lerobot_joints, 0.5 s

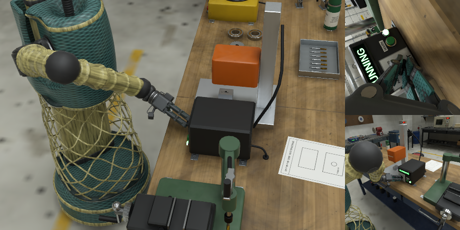R joints 120 3 54 129 -159 -77 83, 628 194 58, 87 36 -34, -48 51 -71, 11. Torso joints 556. Camera 1896 -609 1476, -63 37 -68, 55 84 -5
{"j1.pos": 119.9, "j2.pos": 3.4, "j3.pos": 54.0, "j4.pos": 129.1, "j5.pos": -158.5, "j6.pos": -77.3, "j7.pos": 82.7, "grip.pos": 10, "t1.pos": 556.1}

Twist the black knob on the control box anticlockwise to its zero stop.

{"j1.pos": 120.2, "j2.pos": 3.0, "j3.pos": 53.9, "j4.pos": 128.8, "j5.pos": -157.9, "j6.pos": -77.2, "j7.pos": 82.0, "grip.pos": 32, "t1.pos": 556.2}
